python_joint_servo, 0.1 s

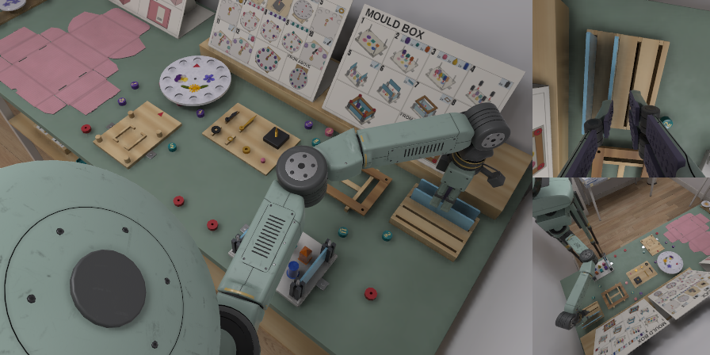R joints -35 100 87 64 82 98 39, 861 33 107, -1 0 -100, -93 -38 1, 20. Torso joints 619. Base. Camera 188 -180 987, 35 47 -81, 80 -60 0
arm.servo_j([-0.618, 1.748, 1.517, 1.110, 1.425, 1.705, 0.675])
arm.gripper.move(0.020)
torso.move(0.619)
base.move(0.000, 0.000, 0.000)

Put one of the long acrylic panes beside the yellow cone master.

arm.servo_j([-0.566, 1.740, 1.527, 1.023, 1.446, 1.695, 0.840])
